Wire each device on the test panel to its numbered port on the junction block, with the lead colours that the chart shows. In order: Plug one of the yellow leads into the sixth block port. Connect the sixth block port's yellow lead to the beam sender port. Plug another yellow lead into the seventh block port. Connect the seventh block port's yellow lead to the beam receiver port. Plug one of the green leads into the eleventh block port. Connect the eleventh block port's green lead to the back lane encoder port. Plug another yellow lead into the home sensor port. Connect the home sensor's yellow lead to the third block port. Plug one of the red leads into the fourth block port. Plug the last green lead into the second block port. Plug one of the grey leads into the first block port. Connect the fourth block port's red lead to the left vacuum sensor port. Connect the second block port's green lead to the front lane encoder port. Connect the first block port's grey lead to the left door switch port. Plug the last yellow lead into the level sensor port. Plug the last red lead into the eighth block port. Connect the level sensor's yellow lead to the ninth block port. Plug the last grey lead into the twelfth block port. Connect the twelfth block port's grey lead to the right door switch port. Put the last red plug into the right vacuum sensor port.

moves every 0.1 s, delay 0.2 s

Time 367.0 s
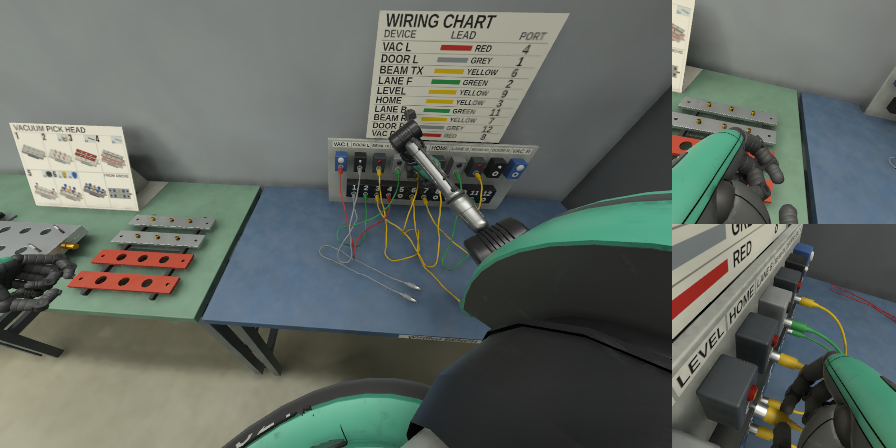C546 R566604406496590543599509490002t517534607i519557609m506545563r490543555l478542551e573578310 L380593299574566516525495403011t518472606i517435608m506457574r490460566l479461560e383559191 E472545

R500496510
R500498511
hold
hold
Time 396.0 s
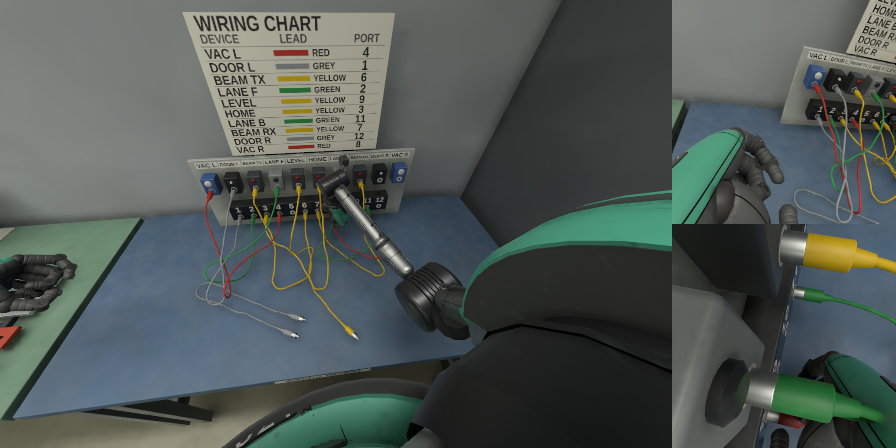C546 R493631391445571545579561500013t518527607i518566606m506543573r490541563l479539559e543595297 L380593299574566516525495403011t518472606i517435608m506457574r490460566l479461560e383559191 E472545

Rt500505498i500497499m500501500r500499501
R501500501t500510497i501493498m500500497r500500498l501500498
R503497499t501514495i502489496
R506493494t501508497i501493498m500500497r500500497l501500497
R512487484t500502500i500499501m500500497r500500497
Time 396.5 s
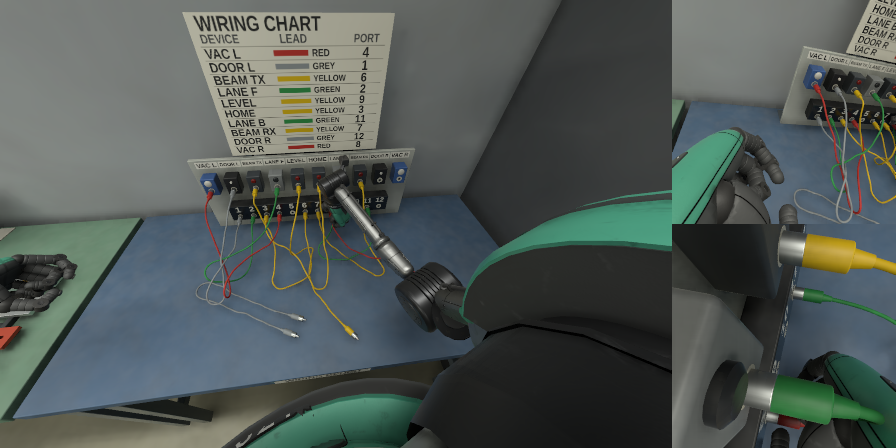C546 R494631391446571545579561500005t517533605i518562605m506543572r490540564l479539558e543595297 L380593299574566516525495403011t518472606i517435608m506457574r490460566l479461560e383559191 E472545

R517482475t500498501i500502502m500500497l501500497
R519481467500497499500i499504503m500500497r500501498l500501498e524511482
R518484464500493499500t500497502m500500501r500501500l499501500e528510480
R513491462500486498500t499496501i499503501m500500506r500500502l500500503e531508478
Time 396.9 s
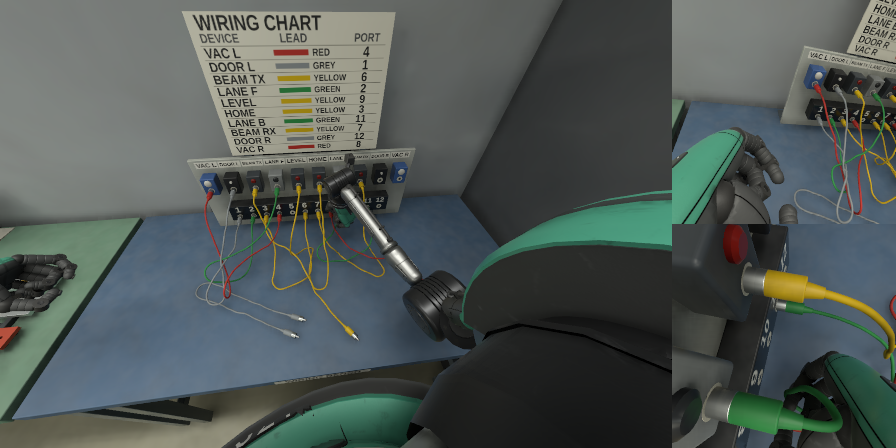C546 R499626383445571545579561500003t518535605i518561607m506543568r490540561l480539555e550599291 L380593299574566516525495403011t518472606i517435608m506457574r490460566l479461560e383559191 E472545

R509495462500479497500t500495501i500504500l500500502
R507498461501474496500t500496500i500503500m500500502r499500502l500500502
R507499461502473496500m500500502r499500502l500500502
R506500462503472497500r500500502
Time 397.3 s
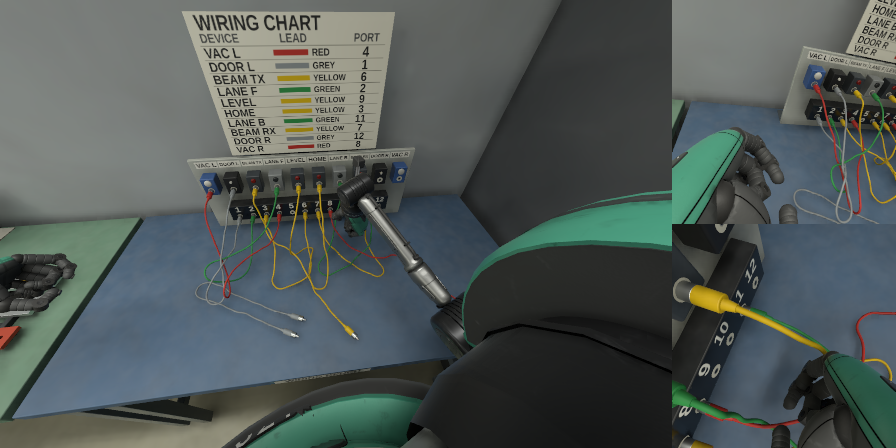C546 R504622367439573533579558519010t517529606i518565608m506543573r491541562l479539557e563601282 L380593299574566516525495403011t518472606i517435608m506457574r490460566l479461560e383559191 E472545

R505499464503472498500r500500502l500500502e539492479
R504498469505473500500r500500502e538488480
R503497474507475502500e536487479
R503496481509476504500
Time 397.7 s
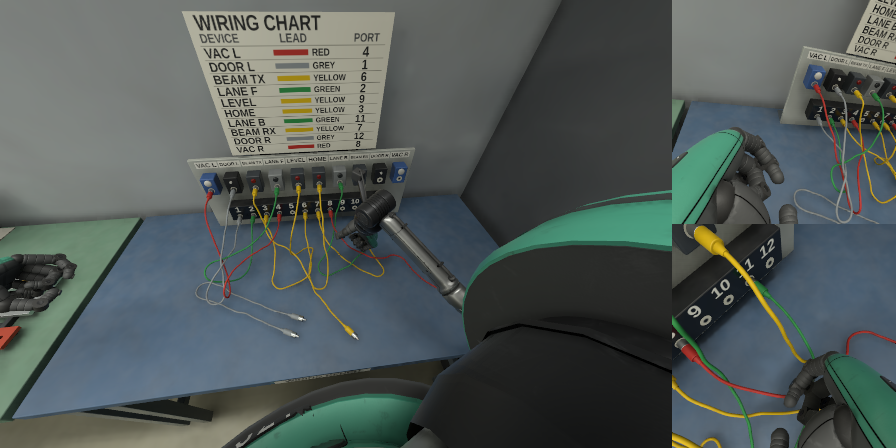C546 R506621351434574511568552552011t518528606i518566608m506543574r490541565l478539559e579598273 L380593299574566516525495403011t518472606i517435608m506457574r490460566l479461560e383559191 E472545

R502495486510476507500
R502494491510477510500
R501494494509477511500
R500495496508477510500
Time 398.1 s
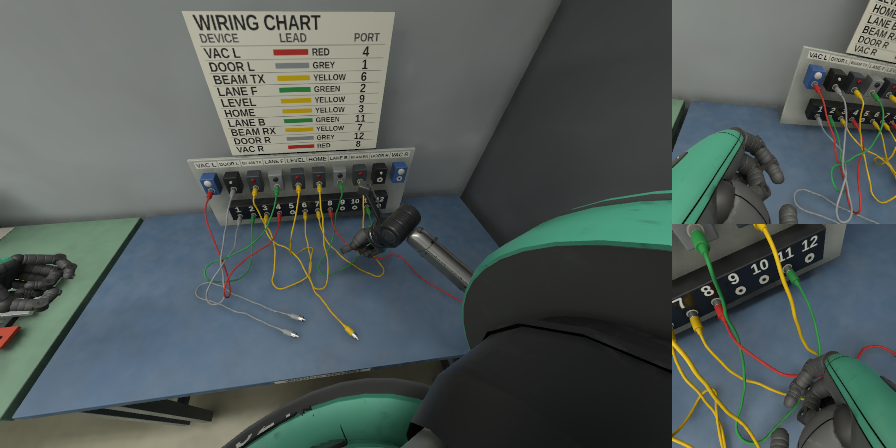C546 R506619342428569497541547578011t518528606i518566608m506543574r490541566l478539560e592592264 L380593299574566516525495403011t518472606i517435608m506457574r490460566l479461560e383559191 E472545

R499496496507477509500
R499497495505476507500
R499499493504475504500
R498501492505474501500
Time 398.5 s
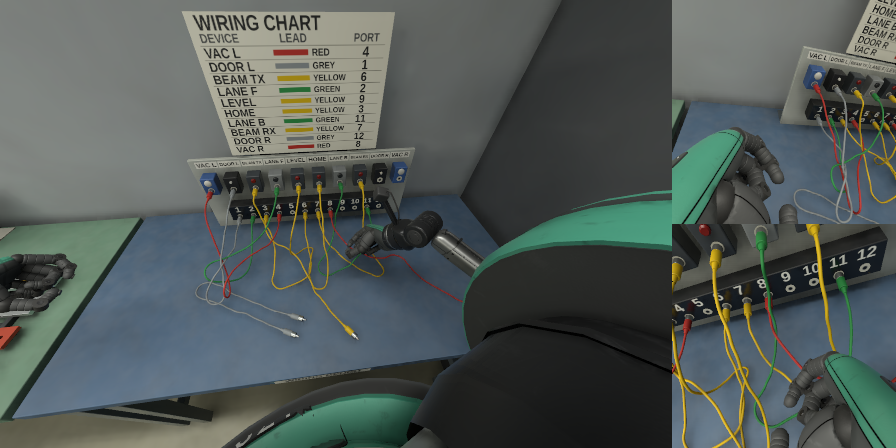C546 R506617339423560479507541591011t518528606i518566608m506543574r490541566l478539560e600585264 L380593299574566516525495403011t518472606i517435608m506457574r490460566l479461560e383559191 E472545

R497502491505474499500
R496502491505473498500
R496503490505473499500
R496503490505473499500
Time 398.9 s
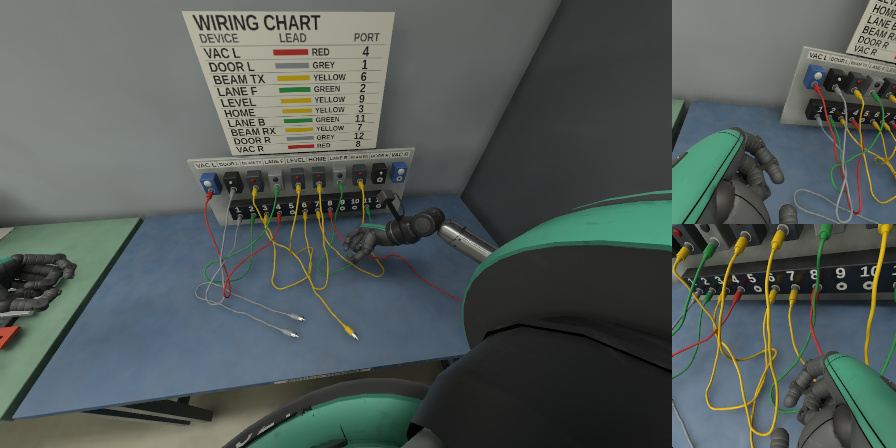C546 R505618335435562456472535590011t518528606i518566608m506543574r490541566l478539560e603580273 L380593299574566516525495403011t518472606i517435608m506457574r490460566l479461560e383559191 E472545

R496502489505473500500
R496502489506473500500
R495503489506473501500
R495503489505473501500
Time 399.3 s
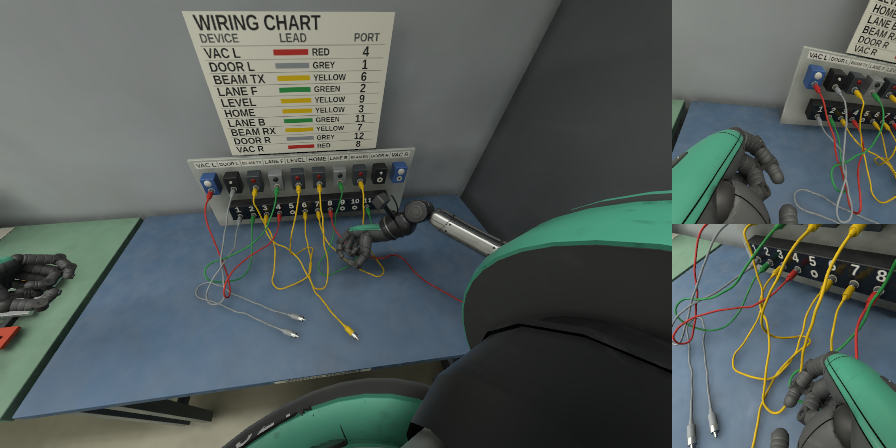C546 R505619330457567440440529575011t518528606i518566608m506543574r490541566l478539560e600579282 L380593299574566516525495403011t518472606i517435608m506457574r490460566l479461560e383559191 E472545

R495502489505473502500
R496502488505473503500
R496503488505473503500
R496503488504473503500
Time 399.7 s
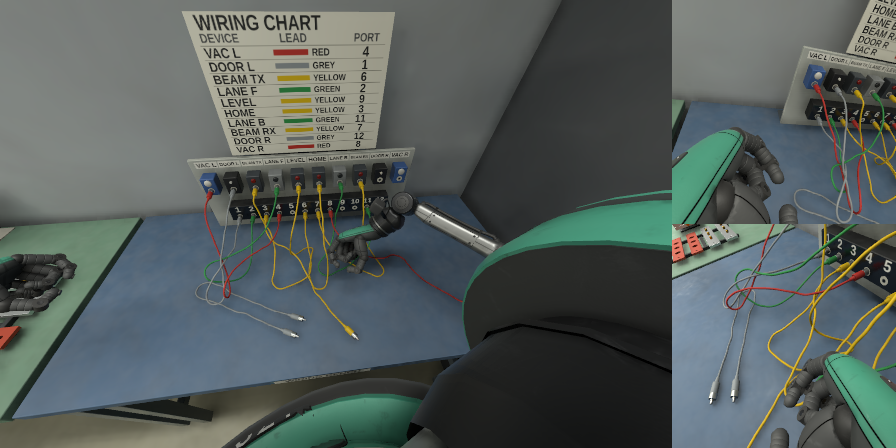C546 R503621325481572433415522548011t518528606i518566608m506543574r490541566l478539560e594581289 L380593299574566516525495403011t518472606i517435608m506457574r490460566l479461560e383559191 E472545

R495502487504473504500
R495503487504473504500
R496503487503473505500
R496503487502473505500
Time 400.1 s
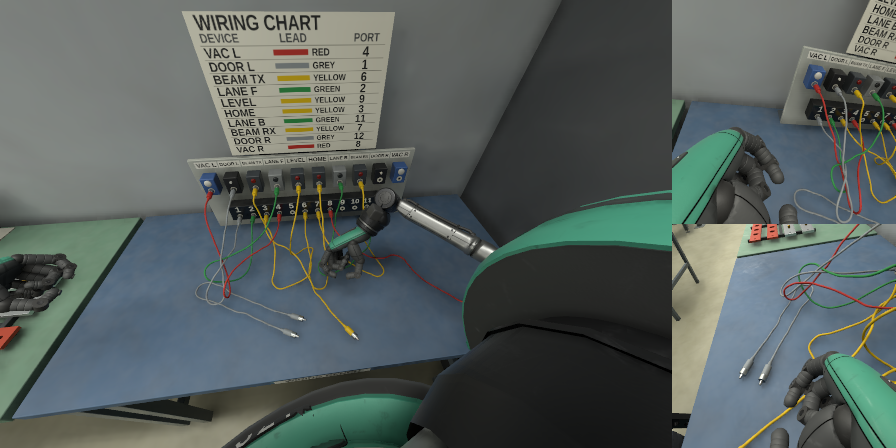C546 R503622319503576435402515513011t518528606i518566608m506543574r490541566l478539560e586584295 L380593299574566516525495403011t518472606i517435608m506457574r490460566l479461560e383559191 E472545

R496503487502472505500
R496503487502472505500
R496503487502473505500
R496503487501474506500e481501510
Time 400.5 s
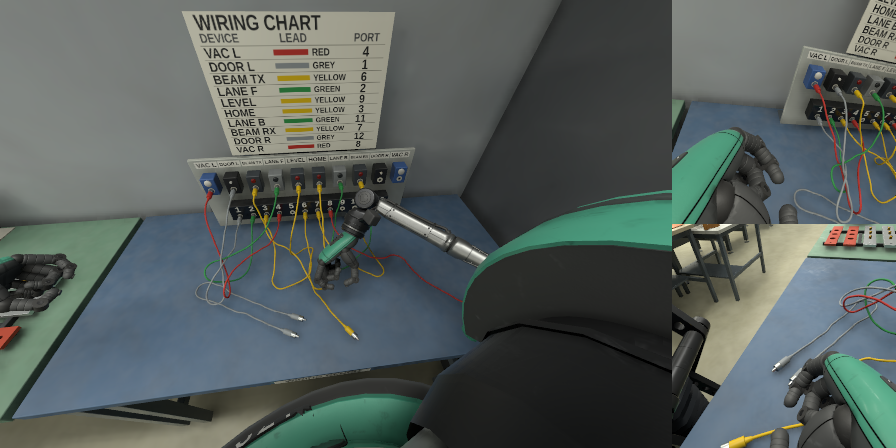C546 R502624314523579443404508474011t518528606i518566608m506543574r490541566l478539560e578586300 L380593299574566516525495403011t518472606i517435608m506457574r490460566l479461560e383559191 E472545

R497505487500475506500e484496513
R499510488499478504500e487496511
R500516489499483503500e490498508
R502523491500489502500e495499504
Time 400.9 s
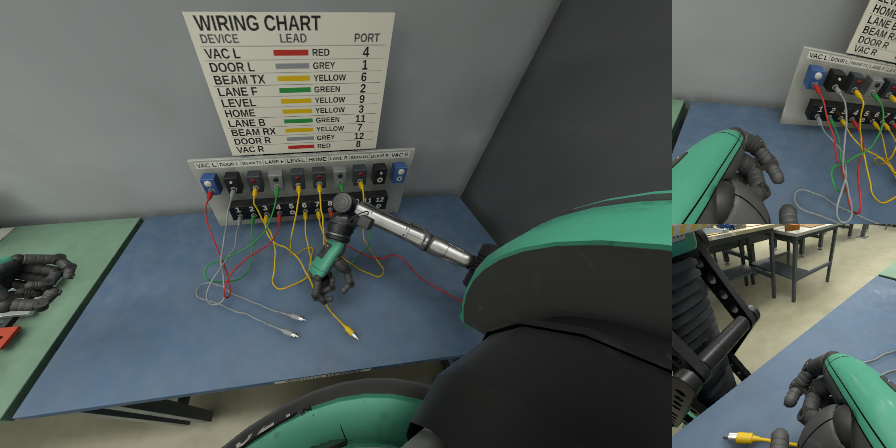C546 R501627309535582455420502440011t518528606i518566608m506543574r490541566l478539560e571586304 L380593299574566516525495403011t518472606i517435608m506457574r490460566l479461560e383559191 E472545

R503527494500494501500e498501500
R503518497
R501507498
hold
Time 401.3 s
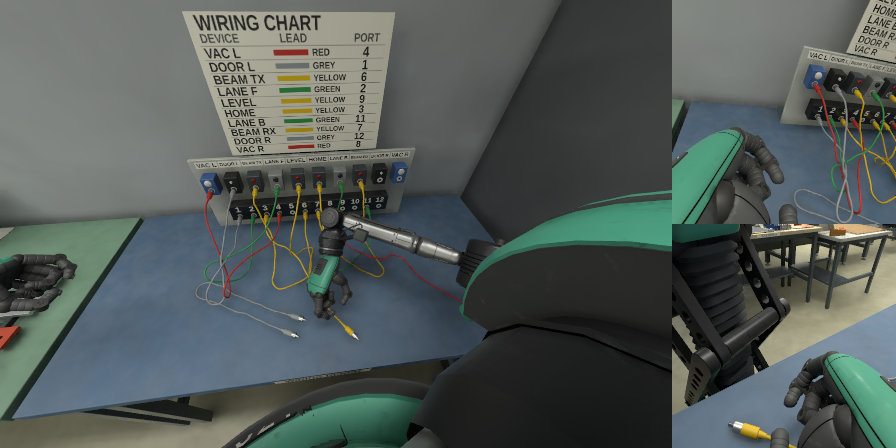C546 R502636306540583460430500429011t518528606i518566608m506543574r490541566l478539560e569586305 L380593299574566516525495403011t518472606i517435608m506457574r490460566l479461560e383559191 E472545

hold
R507506493500499501500
R514513485
R517517481500498500500
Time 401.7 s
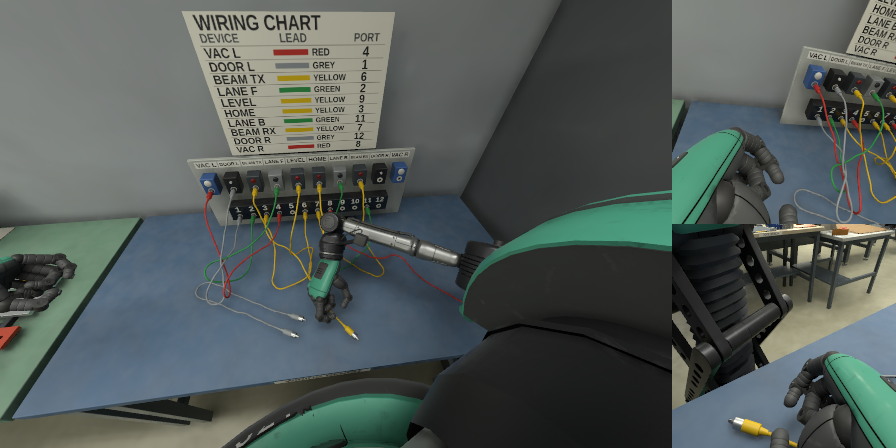C546 R502637305540583460430500429011t518528606i518566608m506543574r490541566l478539560e570586304 L380593299574566516525495403011t518472606i517435608m506457574r490460566l479461560e383559191 E472545

R515517483
R511515488500499500500
R506514493500499500500
R502513497
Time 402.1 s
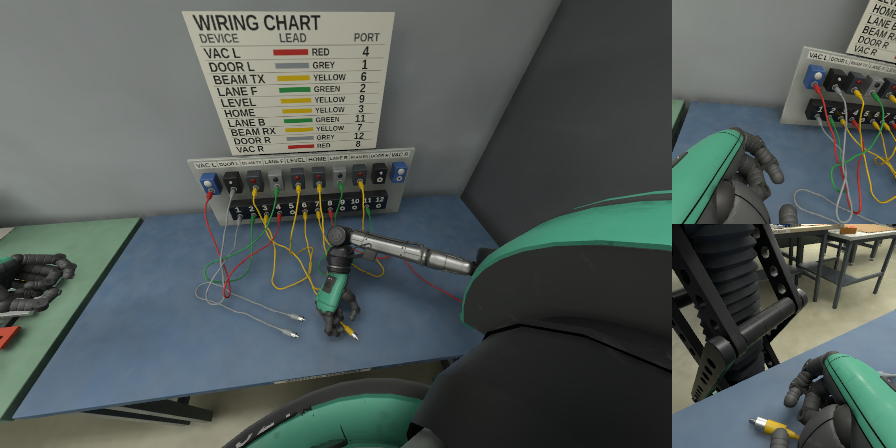C546 R509644299540583461431500427011t518528606i518566608m506543574r490541566l478539560e575587300 L379593299574566516525495403011t518472606i517435608m506457574r490460566l479461560e382559191 E472545

R500512499
R500507500
hold
hold
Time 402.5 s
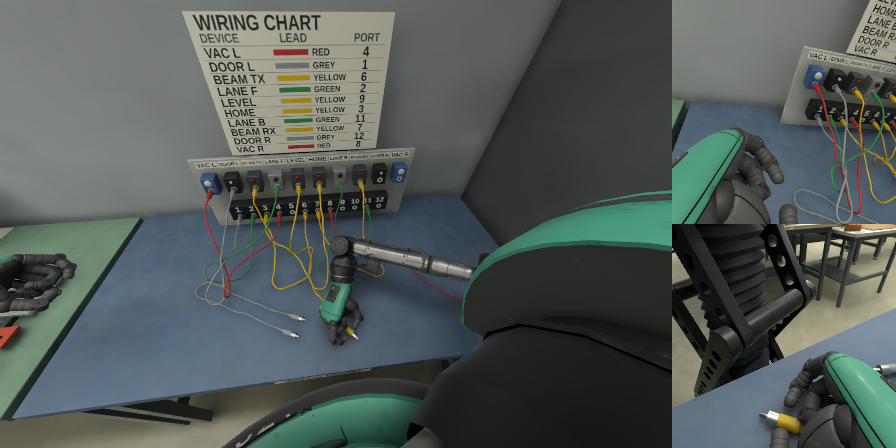C546 R510649297541583462432500427011t518528606i518566608m506543574r490541566l478539560e575588299 L380593299574566516525495403011t518472606i517435608m506457574r490460566l479461560e383559191 E472545

Rt500505500i500495500
hold
Ri501495500
Rt500497500i501495500
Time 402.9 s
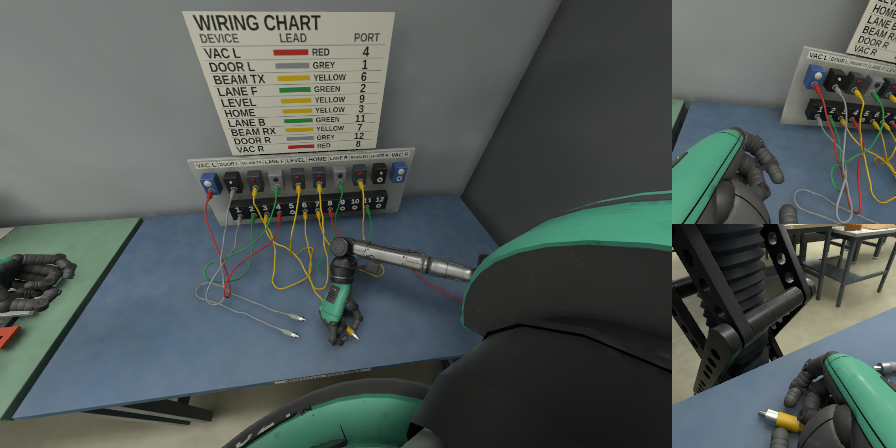C546 R509649297541583462432500427008t518531606i518563608m506543574r490541566l478539560e575588299 L380593299574566516525495403011t518472606i517435608m506457574r490460566l479461560e383559191 E472545

Ri501495500
Ri500495500
Ri500495500
Ri500497500
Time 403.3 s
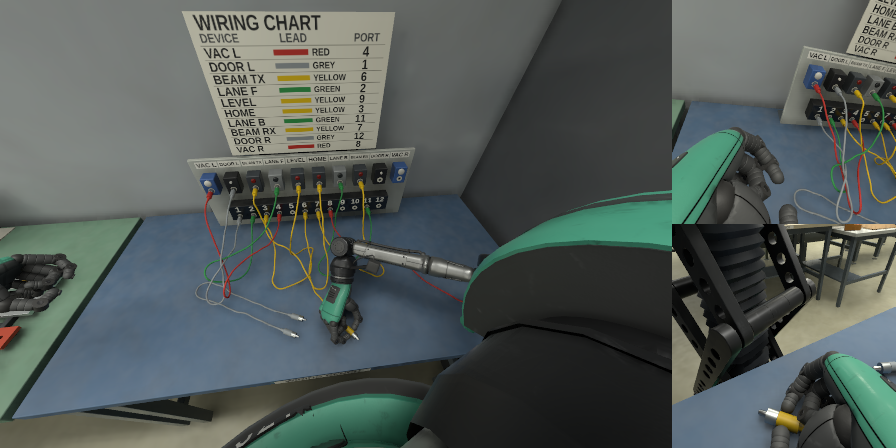C546 R510649297541583462432500427006t518529606i519557608m506543574r490541566l478539560e575588299 L380593299574566516525495403011t518472606i517435608m506457574r490460566l479461560e383559191 E472545

Rt500508497i501494496m500501499r500500499l501500499
Rt501515494i502488492m500500497r500500497l501500497
Rt502520491i504484488m500500497
Rt502519490i504482488m500500497r500500497l501500497
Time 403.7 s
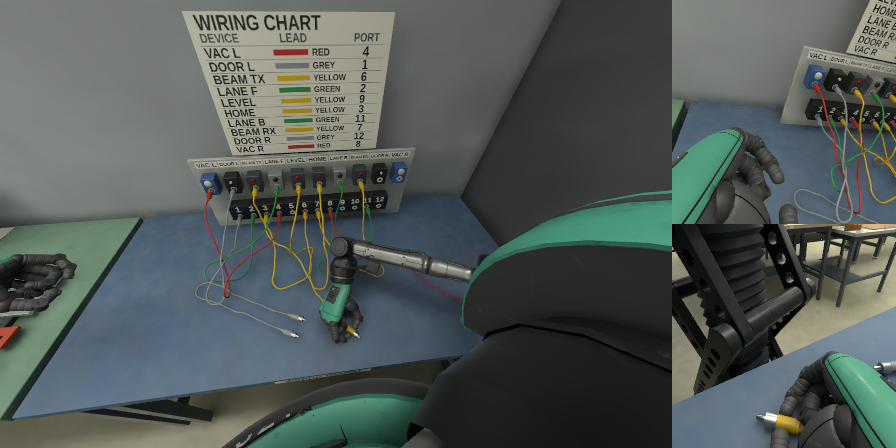C546 R510649297541583462432500427003t518531606i519554608m507543573r490541565l479539559e575588299 L380593299574566516525495403011t518472606i517435608m506457574r490460566l479461560e383559191 E472545

R500498500t502519489i503481487m500500497r500500497
R500495500t502517490i504482488m500500497l501500498
R500489500t502518490i504481487m500500497r500500497l500500498
R500482500t501513492i503485490m500500497l500500498
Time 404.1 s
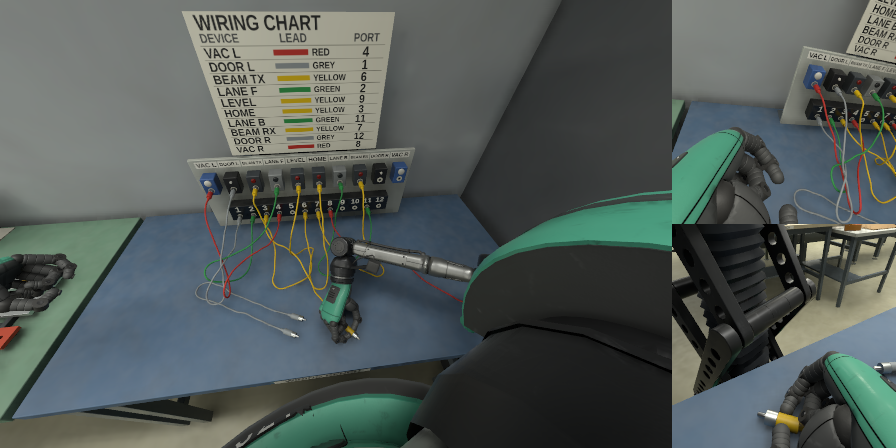C546 R510649297541583462432500427002t518533607i518555609m507543569r490540561l479540556e575587299 L380593299574566516525495403011t518472606i517435608m506457574r490460566l479461560e383559191 E472545

R500476501t501509495i503489493m500500497r500501497l500500498
R500472501t501508495i502489493m500500497r500501497l500501498
R500476500m500500497l500501498
Rm500501498r500501499
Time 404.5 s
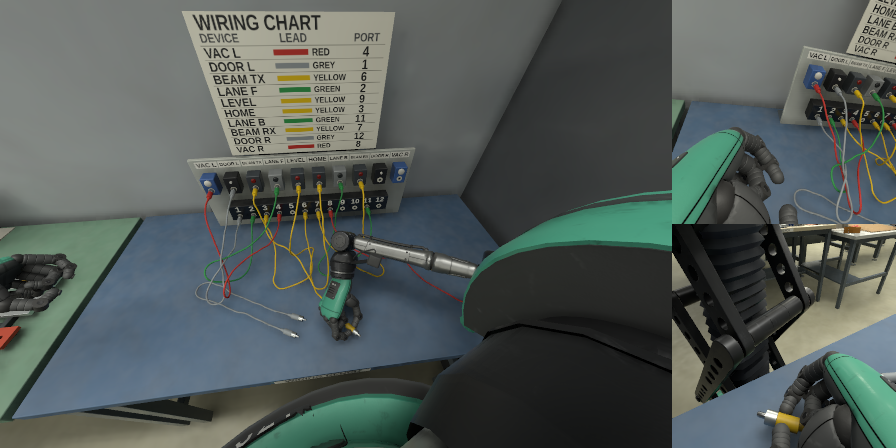C546 R510641298541583462432500427002t518533607i518555609m507543565r490541558l479540553e577585301 L380593299574566516525495403011t518472606i517435608m506457574r490460566l479461560e383559191 E472545

hold
Rt500509495i502488493m500501499r499502499l500501499
hold
R500499500t501510494i501487492
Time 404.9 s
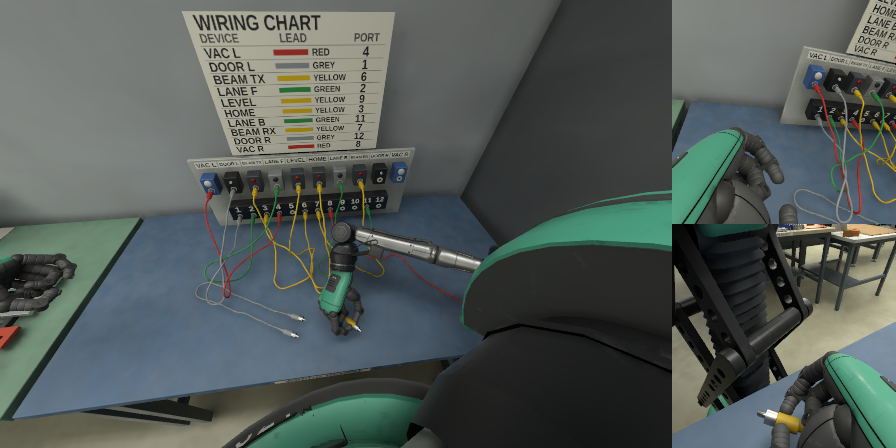C546 R510636297541583462432500427002t518533607i519555609m507544563r490542556l478541551e578584301 L380593299574566516525495403011t518472606i517435608m506457574r490460566l479461560e383559191 E472545

hold
Rt502511493
hold
Rt501510494
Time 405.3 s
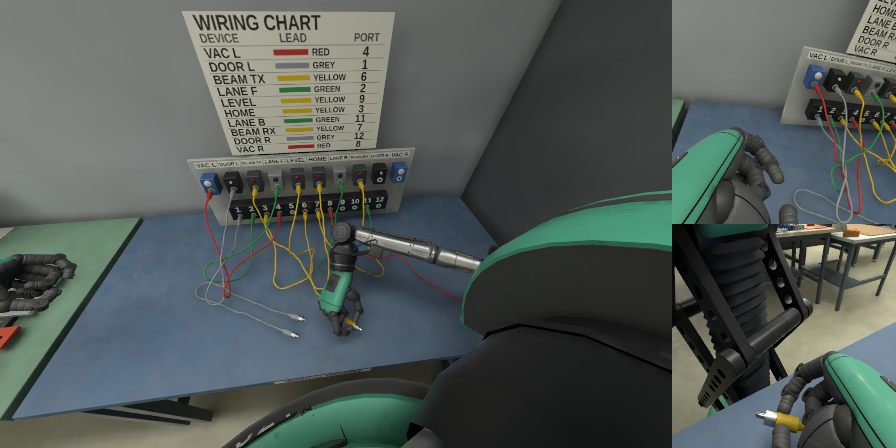C546 R510636297541583462432500427002t518533607i519555610m507545562r490543556l478542551e578584301 L380593299574566516525495403011t518472606i517435608m506457574r490460566l479461560e383559191 E472545

R499498505501508499500
R496496511502518498500
R495494516503525496500
R495494517503527496500
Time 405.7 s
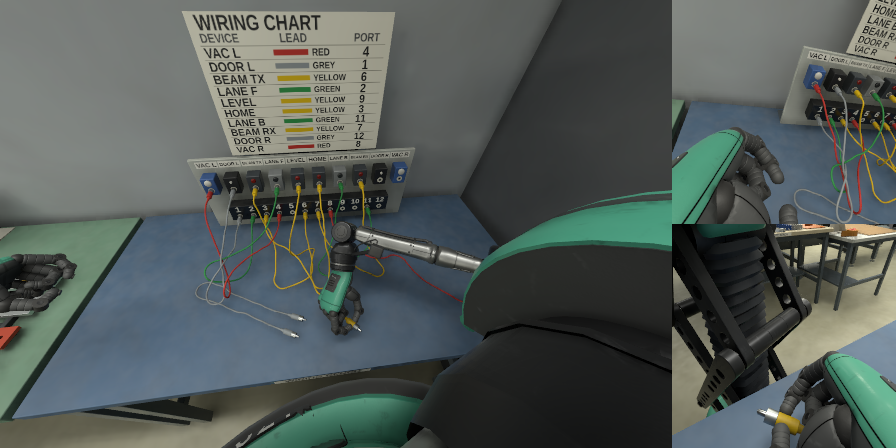C546 R509636299539583459426501432002t518533607i518555610m507545562r490543556l478542551e580584301 L380593299574566516525495403011t518472606i517435608m506457574r490460566l479461560e383559191 E472545

R495494517502527496500t501511493i503487491
R495494517502527496500
R495494517501527495500
R495494516501527496500
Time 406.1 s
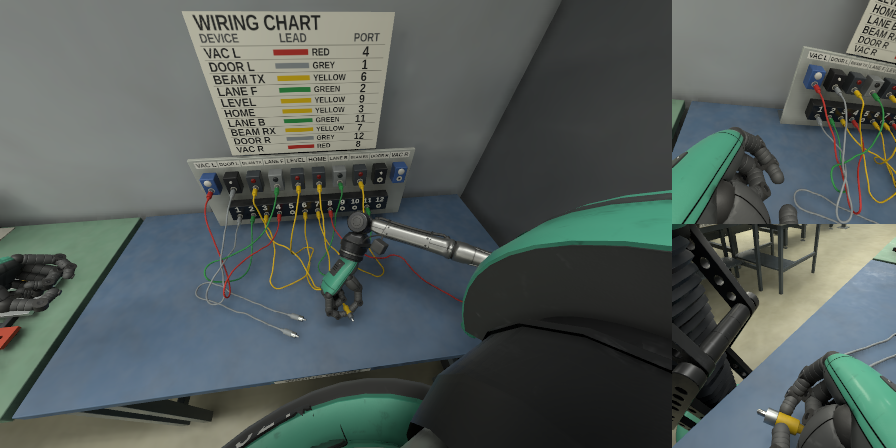C546 R506633306526582449407508465002t518533607i518555609m507545562r490543556l478542551e587580299 L380593299574566516525495403011t518472606i517435608m506457574r490460566l479461560e383559191 E472545

R496495516501527496500
R496494516500527495500t501512493i503486491
R495494516499527495500t501513492i503485490
R495494516499527496500
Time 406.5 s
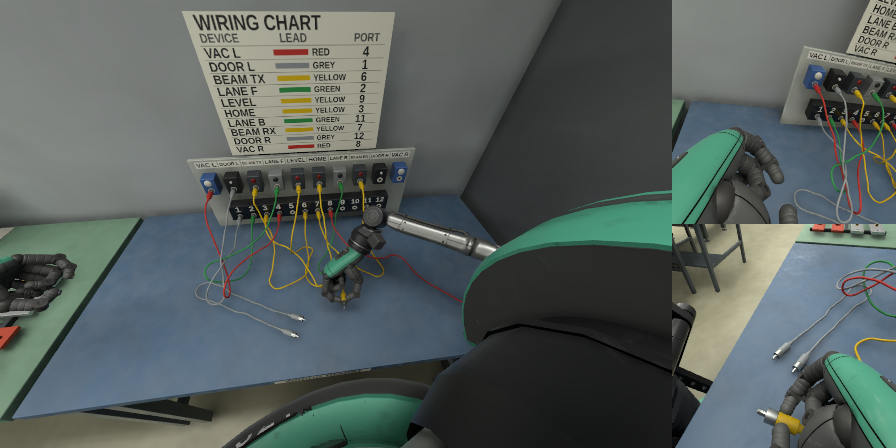C546 R503631312510582443401514503002t518533607i518555609m507545562r490543556l478542551e593576296 L380593299574566516525495403011t518472606i517435608m506457574r490460566l479461560e383559191 E472545

R496495516499526496500t501512493
R496494515499526496500t501508495i502489493e511487499
R496494515498527495500
R498495514498527495500
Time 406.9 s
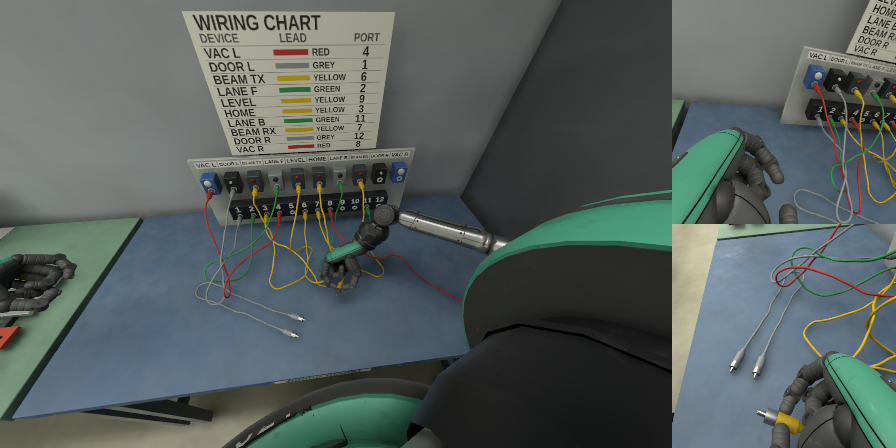C546 R501628319492580441411521540002t518533607i519555610m507545562r490543556l478542551e598572295 L380593299574566516525495403011t518472606i517435608m506457574r490460566l479461560e383559191 E472545

R499496514498527496500
R500496513497527496500
R501496512496527496500
R502496511496527496500
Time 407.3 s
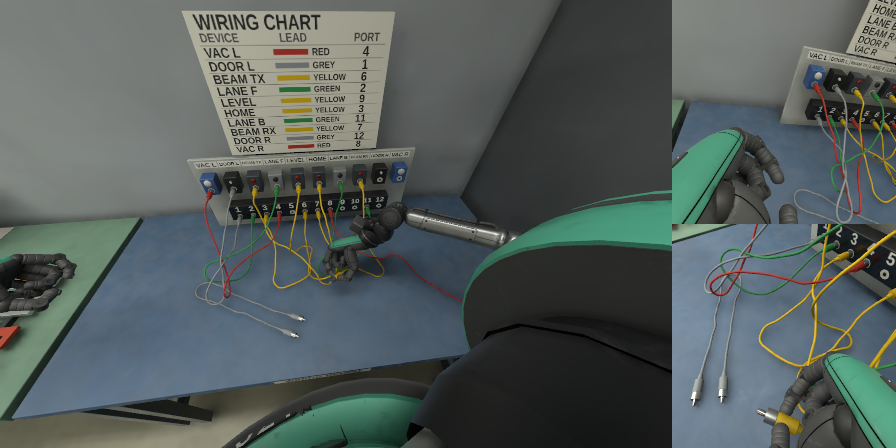C546 R499626325475579444433528569002t518533607i519555609m507545562r490543556l478542551e601567294 L380593299574566516525495403011t518472606i517435608m506457574r490460566l479461560e383559191 E472545

R503496511496527496500t501510494i503487492
R504497510495527497500
R505497510495527497500t501511493i503487491
R506498509495526497500
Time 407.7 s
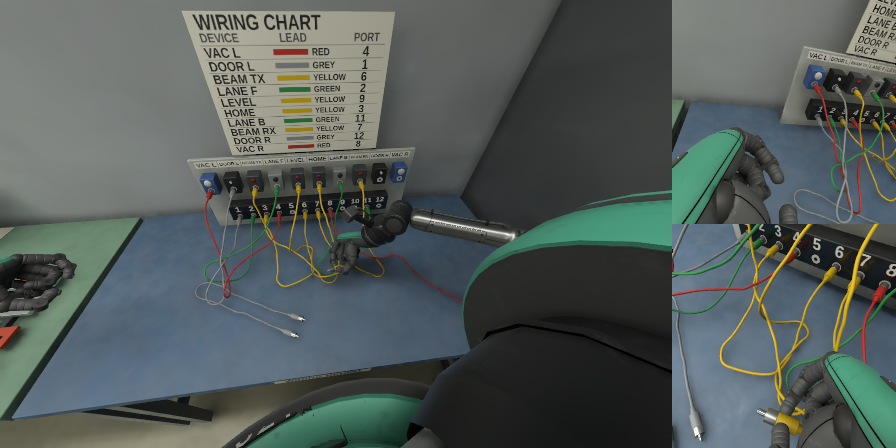C546 R499624330459577452466536587002t518533607i518555609m507545562r490543556l478542551e604565293 L380593299574566516525495403011t518472606i517435608m506457574r490460566l479461560e383559191 E472545

R507498508494526498500t500512493i503486490
R508499507494527498500
R509499506494527498500i503486491
R510499506493526499500t500509494i502488492
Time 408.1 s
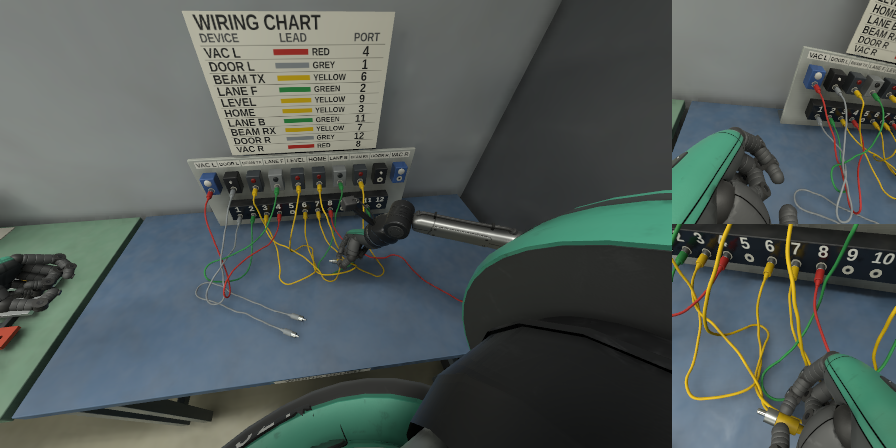C546 R501623334445575464501544590002t518533607i519555609m507545562r490543556l478542551e604566291 L380593299574566516525495403011t518472606i517435608m506457574r490460566l479461560e383559191 E472545

R510499506493526500500t500508495i502489493
R510499506493527501500
R510500505493527501500
R509500506494526501500
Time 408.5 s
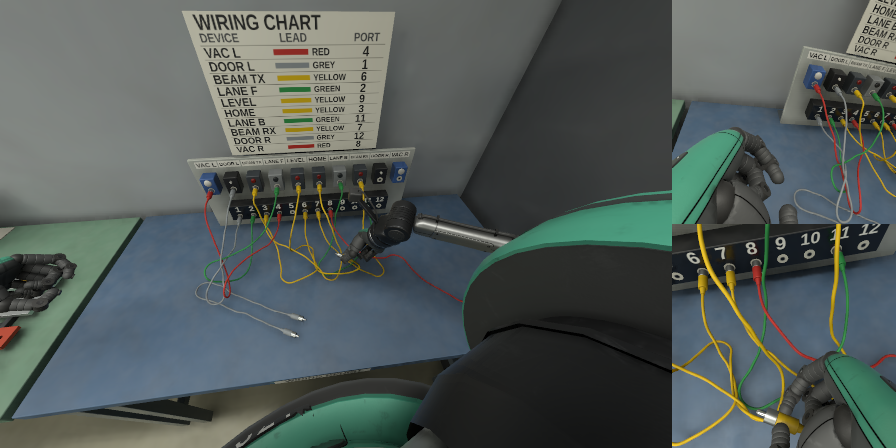C546 R505623337434573480534552578002t518533607i519555610m507545562r490543556l478542551e604570288 L380593299574566516525495403011t518472606i517435608m506457574r490460566l479461560e383559191 E472545

R507501510495526502500t501509495i502488492
R505502515495527503500
R502503522495527504500
R499503529496526504500t500510494i503487492
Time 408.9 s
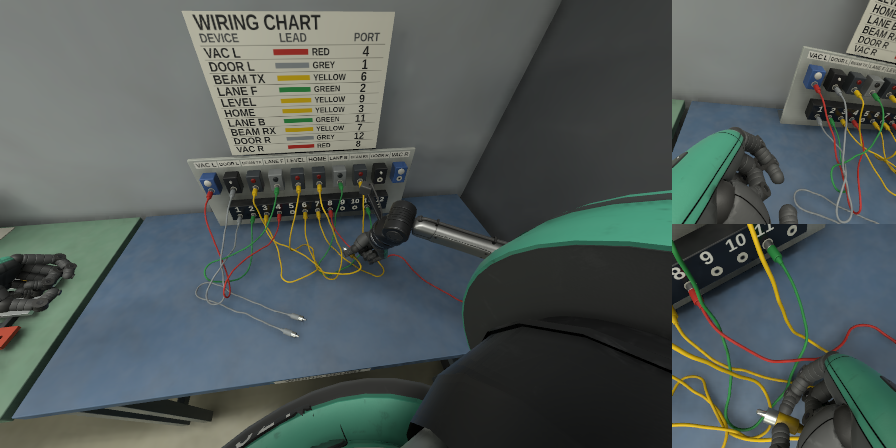C546 R508623342428570500558560555002t518533607i518555609m507545562r490543556l478542551e601576285 L380593299574566516525495403011t518472606i517435608m506457574r490460566l479461560e383559191 E472545

R497505534497525504500t500512493i503485490
R495506537498525503500t501514492i504484489
R495507537499522503500t501516490i504482487
R495508535500518502500t501518489i504481486
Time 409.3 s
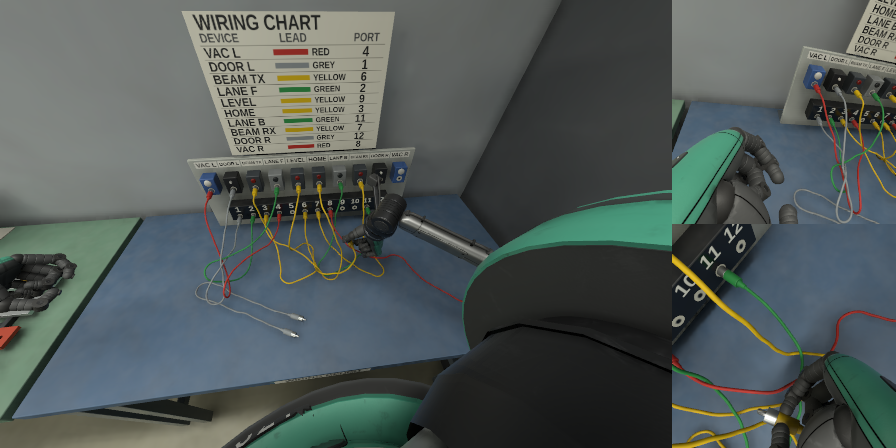C546 R508625356428566523570566527002t518533607i519555609m507545562r490543556l478542551e590586287 L380593299574566516525495403011t518472606i517435608m506457574r490460566l479461560e383559191 E472545

R496509532500514501500i505480485e475507514
R496510530500511500500t502519488
R496510530500509500500
R496511529500508500500
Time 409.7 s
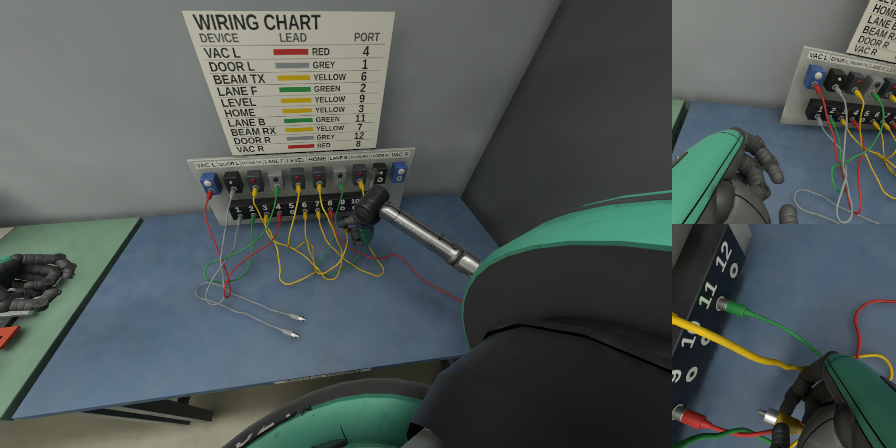C546 R506628371434565539572569508002t518533607i518555609m507545562r490543556l478542551e578590293 L380593299574566516525495403011t518472606i517435608m506457574r490460566l479461560e383559191 E472545

R497507520501506500500
R499503509
hold
R501499499500500500500t501514492i504483490
